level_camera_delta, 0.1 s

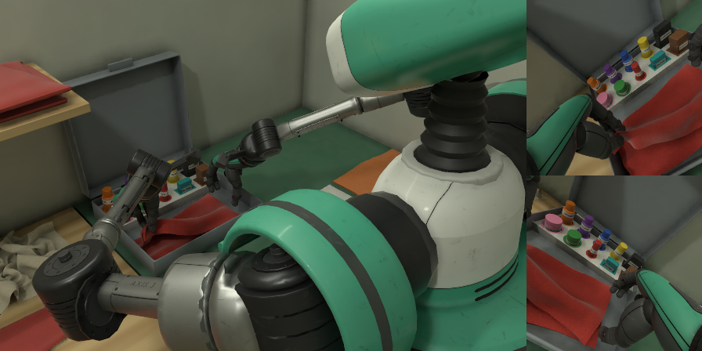R -89 732 996, -8 100 -1, -69 -5 73, 58, tips 15 11 124, 24 83 126, 7 83 125, -10 40 66, -21 39 60. L -241 717 866, 7 100 -1, 64 -6 -77, 0, tips 15 -36 125, 25 -50 126, 6 -50 126, -10 -43 56, -22 -42 51. Base. Camera 789, 0 56 83, 100 0 0

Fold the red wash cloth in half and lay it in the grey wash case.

R500500500500500500501t500500500i499500499m500500500r500500500l500500500 L508504492497500497500t504464483i493518492m499517489r500501500l501500501
